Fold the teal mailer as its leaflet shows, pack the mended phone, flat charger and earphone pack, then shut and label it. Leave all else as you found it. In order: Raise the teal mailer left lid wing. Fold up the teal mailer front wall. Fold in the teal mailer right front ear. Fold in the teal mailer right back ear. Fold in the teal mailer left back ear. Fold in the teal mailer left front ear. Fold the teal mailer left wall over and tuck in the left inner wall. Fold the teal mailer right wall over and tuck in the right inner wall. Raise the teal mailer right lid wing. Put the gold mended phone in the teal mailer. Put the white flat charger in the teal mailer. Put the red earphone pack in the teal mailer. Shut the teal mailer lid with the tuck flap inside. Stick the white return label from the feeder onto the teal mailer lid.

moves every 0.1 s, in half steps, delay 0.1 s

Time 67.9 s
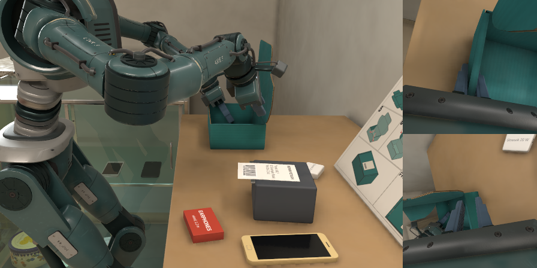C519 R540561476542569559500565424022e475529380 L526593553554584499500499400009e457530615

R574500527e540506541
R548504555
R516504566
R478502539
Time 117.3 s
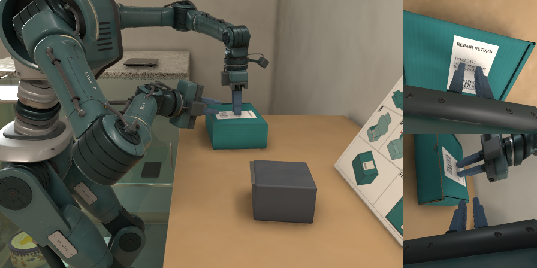C519 R511564490575522562522403507013e461548379 L526578521505600500507500400020e485512585

R518488445 L496506501
R510494475 L496494499
L479488498
L451488497
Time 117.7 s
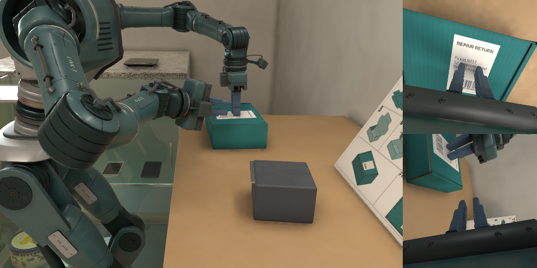C519 R515562480575522562522403507013e456542373 L526578521505600500507500400020e485512585

L448502498
L470518498
L489524499
hold
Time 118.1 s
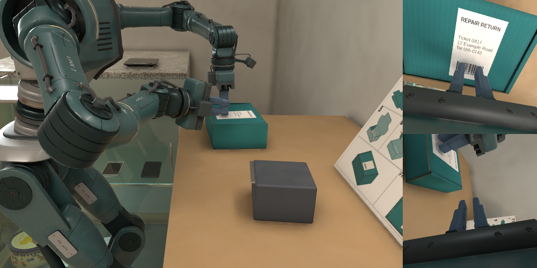C519 R515562480576522562522403507013e457542373 L517579520505600500507500400020e484513589

L498512501
hold
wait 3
R502502501
hold
